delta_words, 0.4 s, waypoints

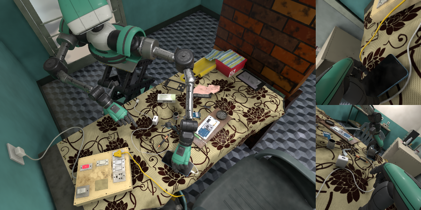R -215 864 524, 24 97 -4, 73 -21 -65, 71, tips 15 -12 123, 15 104 124, 6 44 74, -10 40 66, -21 39 59. L 47 920 302, 17 98 -13, 55 2 84, 42, tips 15 -7 124, 15 -83 126, 6 -44 68, -10 -41 60, -21 -41 54. Camera 937, -6 81 58, 100 7 0

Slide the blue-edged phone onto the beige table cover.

R right 0 open 1t500500500i500503499m500500500r500500500l501499501 L down 1 tipaway 0 open 1t500502500i500495500m500500505r500502504l500501503
